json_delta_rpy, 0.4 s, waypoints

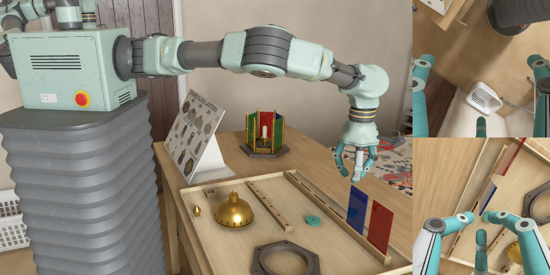R 23 -767 962, 0 0 -100, -46 89 0, 25, tips 0 -21 147, 18 10 146, -18 10 147. L 409 189 1204, 0 0 -100, -98 -22 0, 142, tips 0 82 147, 71 -41 147, -71 -41 147. Base. Camera -814 -596 1371, 90 24 -35, 24 -97 -4

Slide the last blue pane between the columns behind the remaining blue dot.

{"right": {"position": {"x": -25.3, "y": -10.3, "z": -11.3}, "rotation": {"roll": -0.1, "pitch": 0.1, "yaw": 1.5}, "grip": 0.17, "thumb": {"thumb_x": 0.0, "thumb_y": -0.1, "thumb_z": 0.0}, "index": {"index_x": -0.5, "index_y": -0.5, "index_z": -0.1}, "middle": {"middle_x": -0.1, "middle_y": 0.0, "middle_z": 0.0}}, "left": {"position": {"x": 0.6, "y": 0.0, "z": -0.1}, "rotation": {"roll": 0.2, "pitch": 0.0, "yaw": 0.1}}, "base": {"forward": 0.1, "left": 0.1, "turn_left": 0.0}}
